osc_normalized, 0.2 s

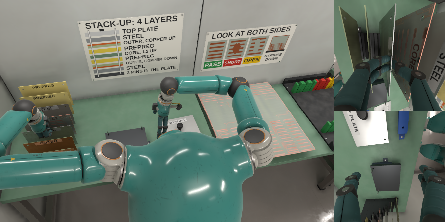R 342 50 185, -1 18 -98, -100 -8 -1, 126, tips 0 -75 146, 12 74 147, -12 74 147. L 339 534 205, 33 3 -94, 94 8 33, 0, tips 0 9 145, 12 -6 147, -12 -6 146. Base. Camera -394 135 1115, 65 -11 -75, -13 -99 3

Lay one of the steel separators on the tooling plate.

[0.000, 0.000, 0.000, 0.000, 0.000, 0.000, -1.00, 0.000, 0.000, 0.000, 0.000, 0.000, 0.000, 0.000, 0.000, 0.000, 0.003, 0.008, 0.057, 0.000, 0.158, 0.001, 1.00, 0.000, -0.063, -0.051, 0.000, 0.053, -0.037, 0.000, 0.053, -0.036, 0.000, 0.000, 0.000]
